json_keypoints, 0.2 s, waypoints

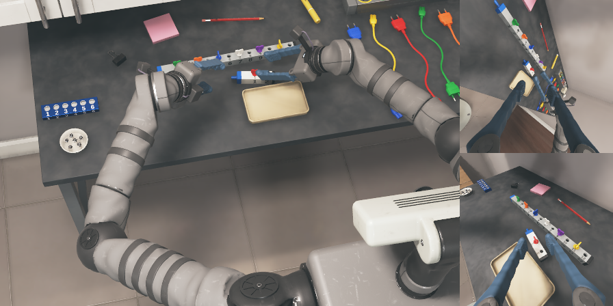R 767 30 80, 47 61 -64, 82 -57 6, 42. L 682 194 210, 48 -58 -65, 37 -54 76, 50. Camera -281 392 1720, 44 -12 -89, -22 -98 2
{"right": {"points": [710.6, -43.9, 156.6, 741.2, 47.1, 78.2, 792.1, 12.1, 81.9]}, "left": {"points": [624.2, 264.3, 288.0, 695.1, 175.3, 236.1, 669.0, 213.2, 183.1]}}

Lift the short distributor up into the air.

{"right": {"points": [718.6, -38.2, 137.8, 749.8, 56.0, 63.5, 799.6, 19.3, 63.5]}, "left": {"points": [624.3, 264.4, 288.1, 695.1, 175.4, 236.3, 669.1, 213.2, 183.2]}}
